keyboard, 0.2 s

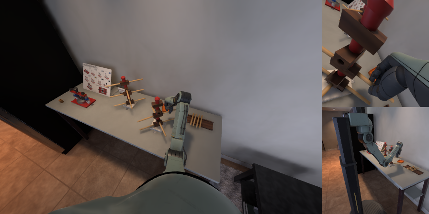R 65 637 581, -1 100 1, -40 -2 92, 7, tips 19 39 149, 31 65 150, 8 65 150, -13 51 68. Base. Head 23 46. Camera 798, 0 72 70, 100 0 0

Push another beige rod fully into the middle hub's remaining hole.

> a7 r1 s3 l1 x7 thumb 1 5 -3 index -1 -2 -1 middle -1 -2 -2
